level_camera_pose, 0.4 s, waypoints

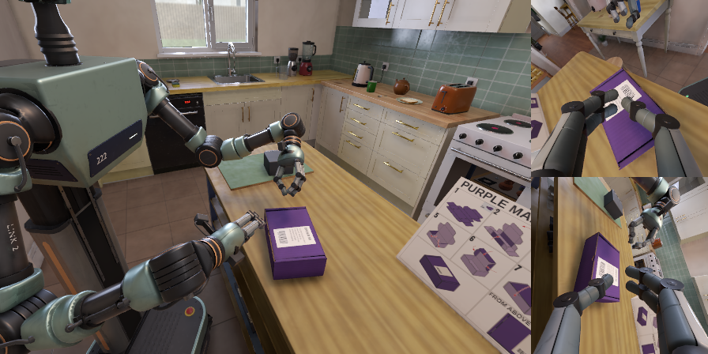R -19 422 456, 47 35 81, 49 -87 9, 16, tips 0 -17 146, 12 16 147, -12 16 146. L 80 438 642, -10 58 -81, -83 40 39, 4, tips 0 11 146, 12 -10 147, -12 -10 147. Base. Camera 1473, 1 52 85, 100 -3 0
R495606364547535581549413509016t500500500i500500500m500500500 L520609411490558419417540539004t500500500i500500500m500500500 B500500500

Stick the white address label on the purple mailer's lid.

Rt500499499m500499500 L518621398490558419417540539004i500499500m500500499
